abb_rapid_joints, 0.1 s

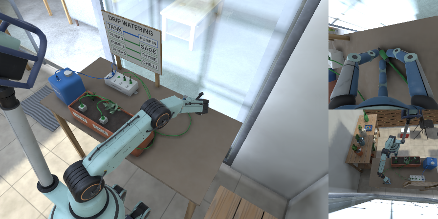R joints 16 57 59 61 55 71, 697 -35 798, 40 59 -70, -40 -58 -72, 21, tips 0 -19 147, 16 8 146, -16 8 146. Torso joints 192. Base. Camera -136 -432 1855, 53 35 -77, 55 -83 0
MoveAbsJ [16.1,56.9,59.3,60.7,55.0,71.3], vmax, fine, tool0;
g_MoveTo 21.1;
Set_thumb [0.0,-19.4,146.5];
Set_index [16.4,8.0,145.8];
Set_middle [-16.2,7.8,146.1];
Set_torso [191.6];
Set_base [0.0,0.0,0.0];

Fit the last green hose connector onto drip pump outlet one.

MoveAbsJ [16.1,57.0,59.3,60.7,55.0,71.3], vmax, fine, tool0;
g_MoveTo 0.0;
Set_thumb [0.0,-15.4,146.5];
Set_index [0.6,0.3,138.0];
Set_middle [1.1,-0.9,136.2];
Set_base [0.0,-0.1,0.0];
